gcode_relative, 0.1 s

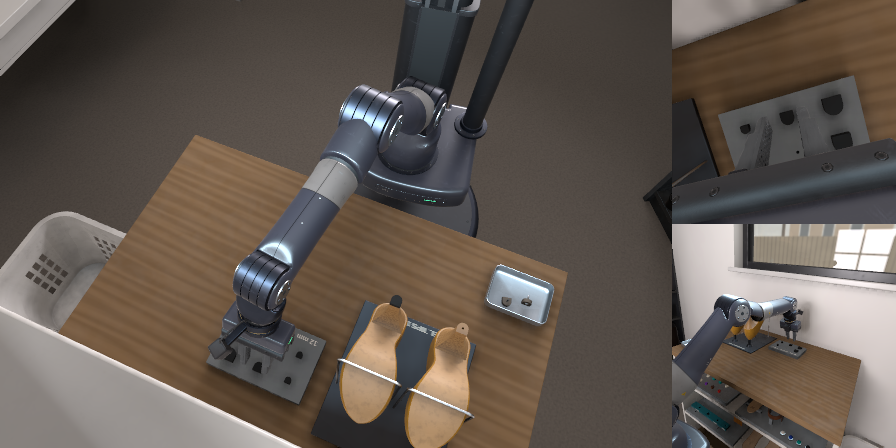R 726 -176 69, 34 -6 -94, -15 -99 0, 31. Base. Camera 891 -4 978, -45 -10 -89, -25 97 2

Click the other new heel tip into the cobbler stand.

G91 G1 X0.4 Y-0.3 Z-0.9 A0.0 B0.2 C-0.1 S30.8
